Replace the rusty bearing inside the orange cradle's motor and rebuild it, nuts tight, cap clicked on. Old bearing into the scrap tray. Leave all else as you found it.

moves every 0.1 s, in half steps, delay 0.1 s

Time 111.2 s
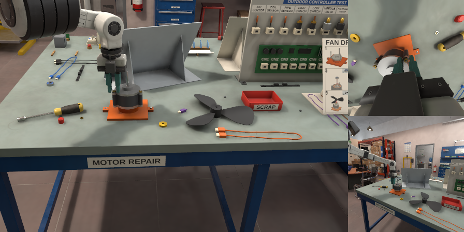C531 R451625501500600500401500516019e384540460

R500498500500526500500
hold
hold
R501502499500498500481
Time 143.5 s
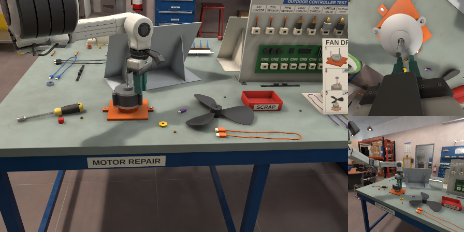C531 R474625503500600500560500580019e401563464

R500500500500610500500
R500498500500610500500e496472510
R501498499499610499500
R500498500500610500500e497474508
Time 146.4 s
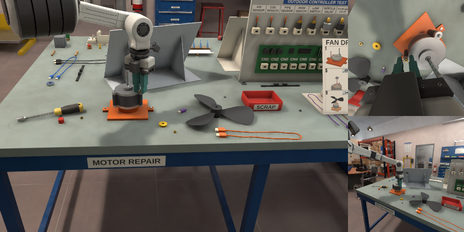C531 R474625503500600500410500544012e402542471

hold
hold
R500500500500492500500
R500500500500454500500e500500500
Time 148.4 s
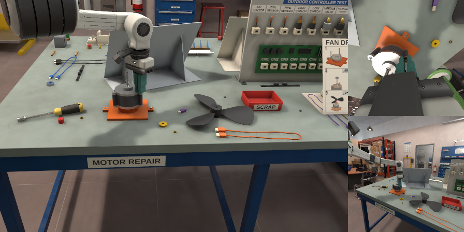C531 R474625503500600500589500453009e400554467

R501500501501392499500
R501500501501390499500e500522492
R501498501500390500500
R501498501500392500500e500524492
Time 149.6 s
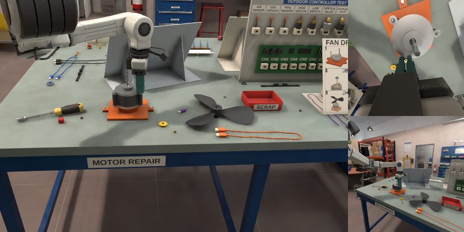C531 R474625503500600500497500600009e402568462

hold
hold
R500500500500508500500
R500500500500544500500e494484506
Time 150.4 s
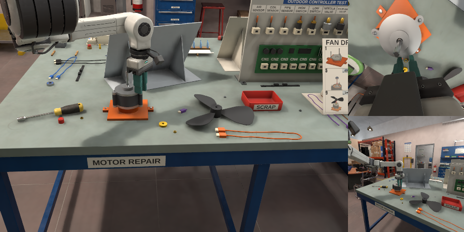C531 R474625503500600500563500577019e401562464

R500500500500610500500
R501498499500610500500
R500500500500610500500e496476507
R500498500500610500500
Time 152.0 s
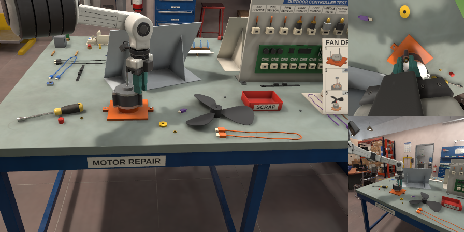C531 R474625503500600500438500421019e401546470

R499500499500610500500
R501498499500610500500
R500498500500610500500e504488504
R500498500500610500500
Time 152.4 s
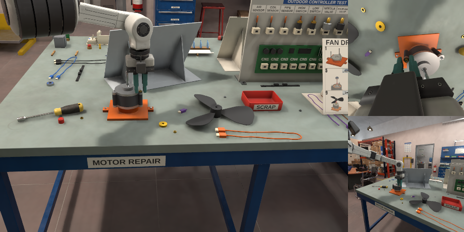C531 R474625503500600500400500500019e402542471

R500500500500604500500
R499500499500566500500
R500500500500524500500e497492500
hold
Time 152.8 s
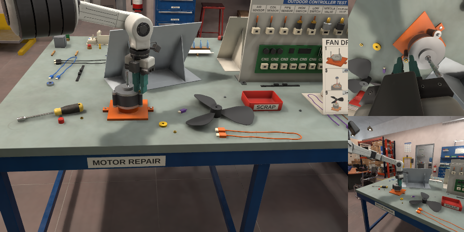C531 R474625503500600500412500547019e402541471

R500500500500500500500
R500498500
R500498500500500500481
hold
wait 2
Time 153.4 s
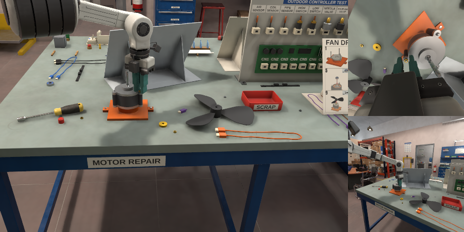C531 R474625503500600500412500548013e402541471

hold
hold
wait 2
R500500500500492500500
R500500500500456500500
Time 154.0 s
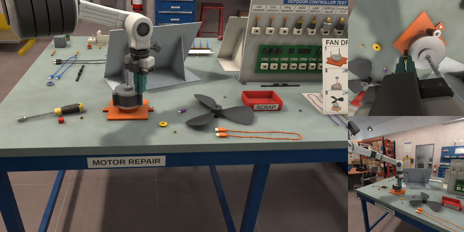C531 R474625503500600500412500547009e402541471

R500500500500414500500e497508497
R500500500500394500500
R500500500500390500500e497510497
R501500499500390500500
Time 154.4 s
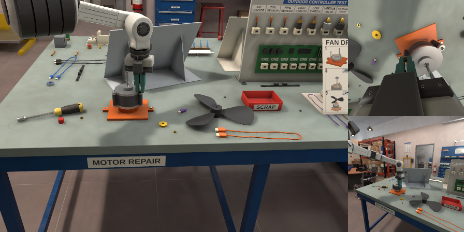C531 R474625503500600500401500488009e402543471

R501500499500390500500e496512496
R501500499500390500500
R500500500500390500500e496512496
R501500499499390499500
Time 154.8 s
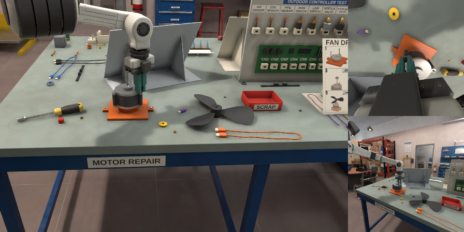C531 R474625503500600500440500420009e401546470

R501500499500390500500e499514496
R501500499500392500500
R503500500500392500500e499514496
R501500501499390499500
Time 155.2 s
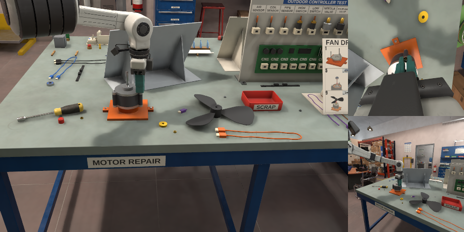C531 R474625503500600500515500401009e401549469

R501498501499390499500e497516494
R501498501500390500500
R501498501500390500500
R501498501500390500500e499520493
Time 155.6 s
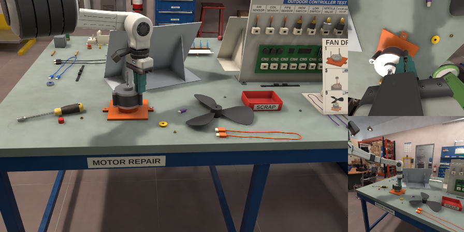C531 R474625503500600500582500442009e400553468

R501498501501390499500
R501498501501390499500e497520491
R501498501501390499500
R501498501500390500500e500522492
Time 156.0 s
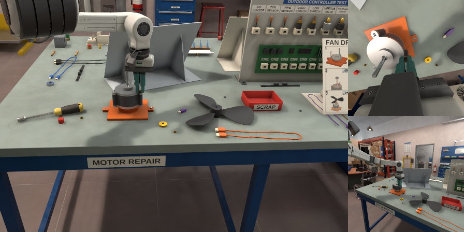C531 R474625503500600500598500519009e400558466

R501498501500390500500
R501498501500390500500e502524490
R501498501501390499500
R500498500501390499500e502528487
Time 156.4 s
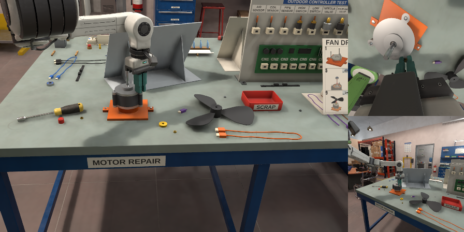C531 R474625503499600500554500584009e401563464

R500498500500396497510
R500498500499434499500
R500498500500474500500
hold
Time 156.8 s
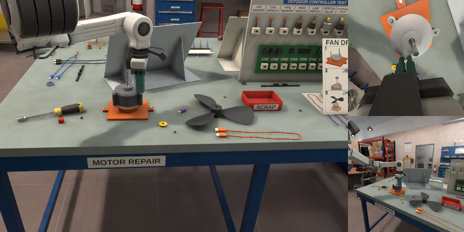C531 R474625503500600500498500600009e402567462

hold
hold
R500500500500508500500
R500500500500546500500e497482508
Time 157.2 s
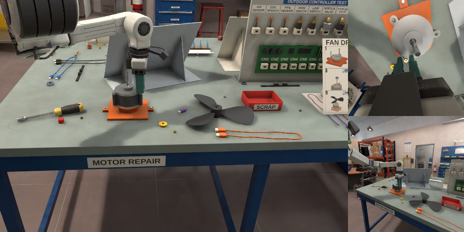C531 R474624503500600500498500600019e402567462

R500500500500586500500
R500498500500606500500e495470513
R501500499500610500500
R501500499500610500500e496472510
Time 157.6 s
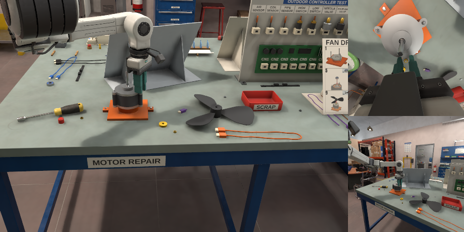C531 R474624503500600500556500583019e401562465

R500500500500610500500
R500498500500610500500e496470510
R501498499500610500500
R500498500500610500500
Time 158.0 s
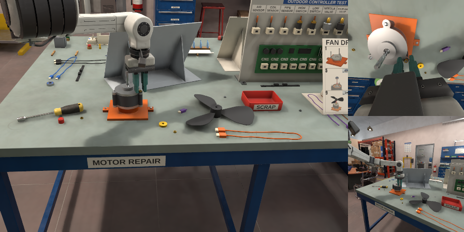C531 R474625503500600500598500517019e400556467

R499500499500610500500e498476507
R499500499500610500500
R500498500500610500500
R500498500500610500500e500480506
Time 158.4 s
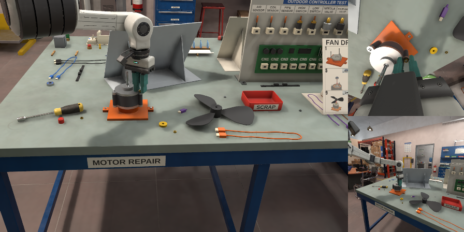C531 R474625503500600500581500441019e400552468

R500500500501610499500
R500500500500610500500e500480506
R500500500500610500500
R500498500500610500500e503482506
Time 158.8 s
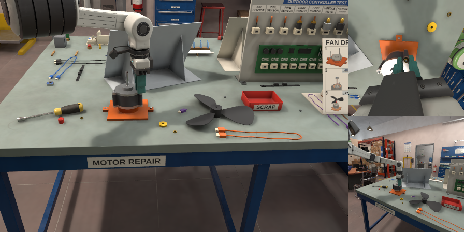C531 R474625503500600500523500403019e400549469

R500498497500610500500
R501498499501610499500e501482504
R500500500501610499500
R500500500500610500500
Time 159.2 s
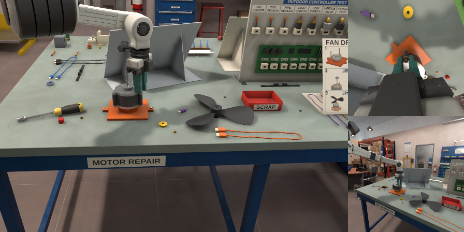C531 R474625503500600500446500416019e401545470

R500500500500610500500e506486506
R500498500500610500500
R499498499501610499500
R500500500501610499500e503490503
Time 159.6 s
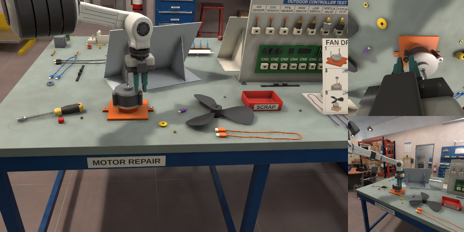C531 R474624503500600500400500491019e401542471

R500500500500604500500
R500498500500566500500
R500500500500524500500
hold
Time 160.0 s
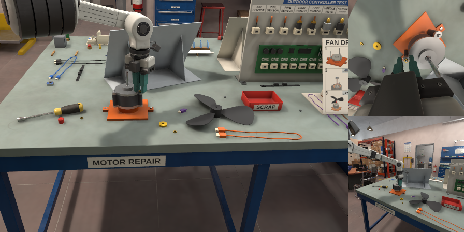C531 R474625503500600500412500548019e402541471

hold
R499500499500500500481
hold
hold
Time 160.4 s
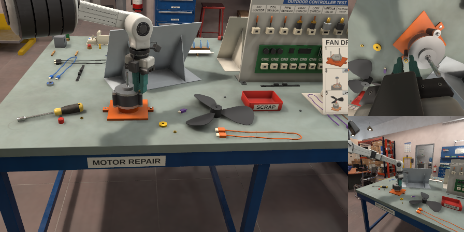C531 R474625503500600500412500548017e402541471

R500500500500492500500
R500498500500454500500
R500498500500414500500e499504499
R500498500500394500500
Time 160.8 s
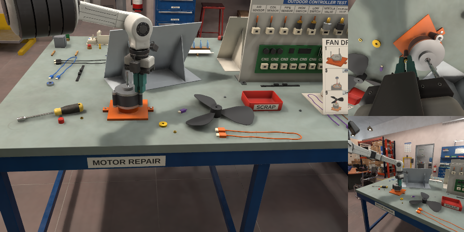C531 R474625503500600500402500518009e401542471

R500498500500390500500e499506499
R500498500500390500500
R500498500500390500500
R500498500500390500500e496510496
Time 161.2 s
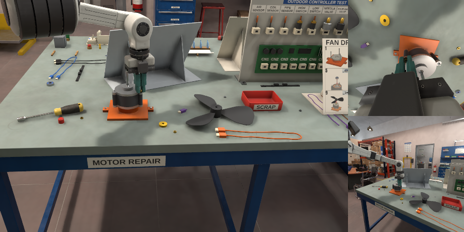C531 R474625503500600500419500442009e401544470

R500498500500390500500
R500498500500390500500e500512497
R500498500500390500500
R500498500499390501500e500512497
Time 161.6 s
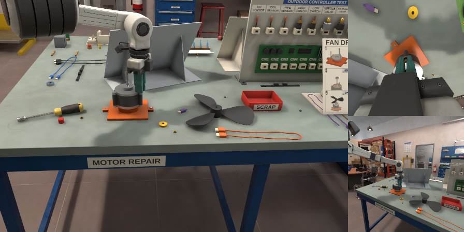C531 R474625503500600500475500403009e401546470

R500498500499390499500
R500498500499390499500e499514496
R500498500500390500500
R500498500499390501500
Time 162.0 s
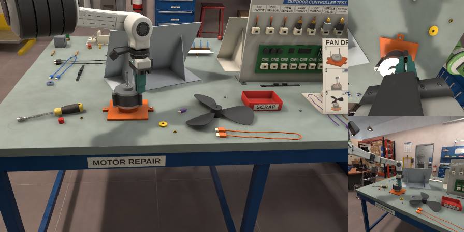C531 R474625503500600500561500421009e400550468

R500498500500388500500e500518494
R500498500500388500500
R500498500500390500500e499518493
R500498500500390500500
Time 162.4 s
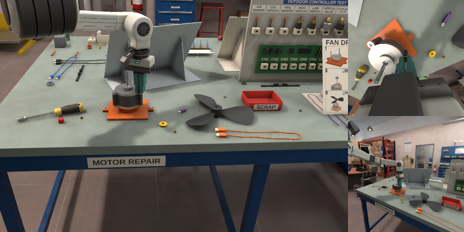C531 R474625503500600500599500490009e400555467

R500498500500390500500e499520493
R500498500499390499500
R500498500499390499500e500522492
R500498500500390500500
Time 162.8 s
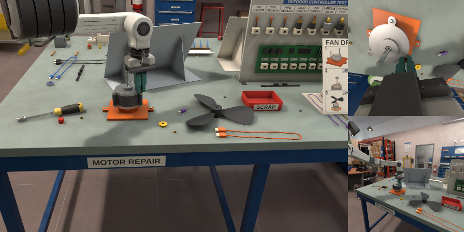C531 R474625503500600500576500565009e400560465

R500498500500390500500
R500498500500390500500e504528490
R500498500500398500510
R500498500500434500500
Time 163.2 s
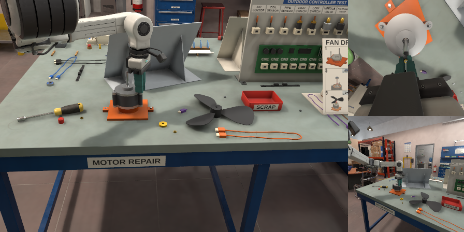C531 R474625503500600500508500600009e401566463

hold
R500498500500496500500
hold
hold
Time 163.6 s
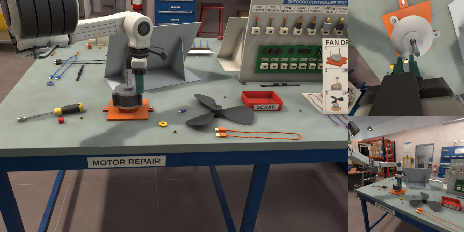C531 R474624503500600500497500600019e401567463

R501500499500508500500
R501500499500546500500e496480507
R500500500500586500500
R499498501500606500500
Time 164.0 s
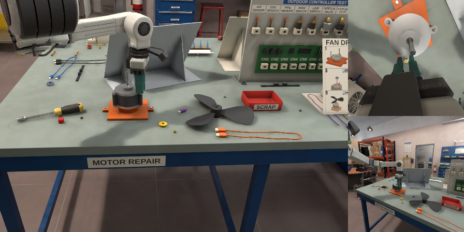C531 R474624503500600500528500596019e401563464

R500498500500610500500e496474510
R501498499501610499500
R501500499501610499500e497474508
R500500500500610500500
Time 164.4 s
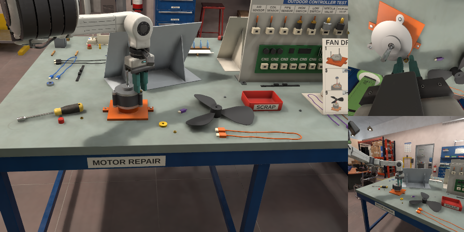C531 R474624503500600500589500546019e400558466

R500498500500610500500e503472511
R500500500500610500500
R500500500500610500500
R500500500500610500500e498476507
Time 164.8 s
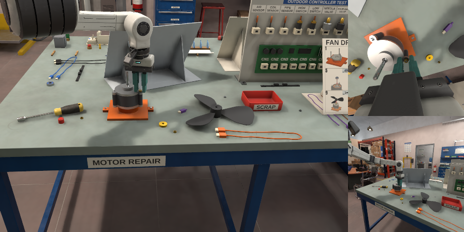C531 R474624503500600500598500478019e400554467

R500498500500610500500
R499498499500610500500
R500500497501610499500e498482504
R500500500501610499500
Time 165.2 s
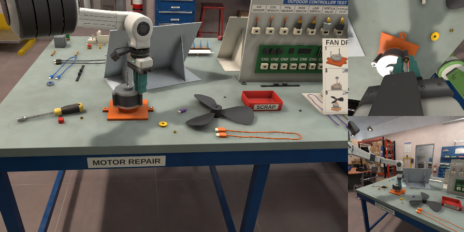C531 R474625503500600500543500410019e400549469

R500498500500610500500
R500498500501610501500e503482506
R500498500501610499500
R500500500500610500500e503482506
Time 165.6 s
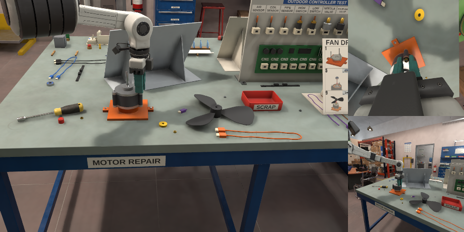C531 R474624503500600500464500407019e401546470

R499500499500610500500
R501498499500610500500
R500500500501610499500e504486504
R500500500501610499500
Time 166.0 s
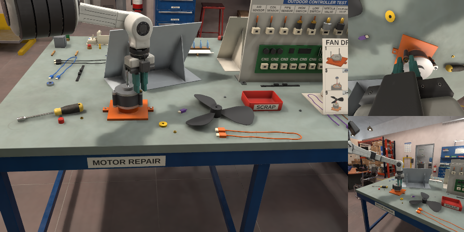C531 R474624503500600500408500461019e401543471

R500498500500610500500
R500498500500610500500e503490503
R500500500500602500500
R499500499501566499500
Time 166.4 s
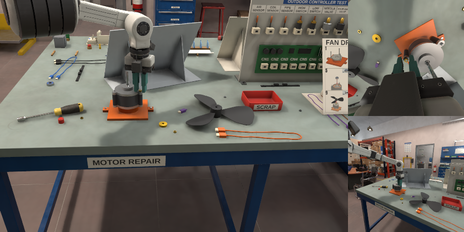C531 R474624503500600500407500537019e402541471

hold
R500498500500504500500
hold
hold
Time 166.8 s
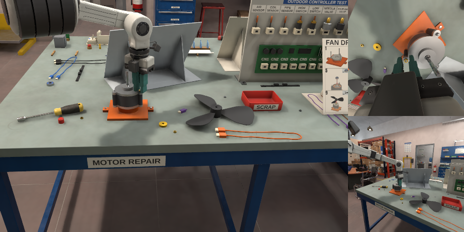C531 R474624503500600500412500548019e402541471

R500500500500498500481
hold
hold
R500500500500494500500
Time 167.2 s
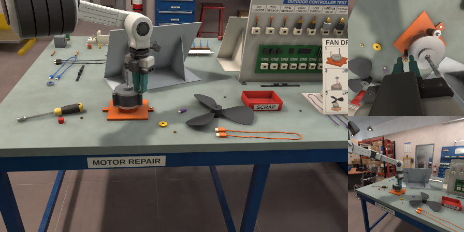C531 R474624503500600500412500547019e402541471

R500500500500456500500e501496501
R499500499500414500500
R499500499500394500500
R500500500500390500500e497510497
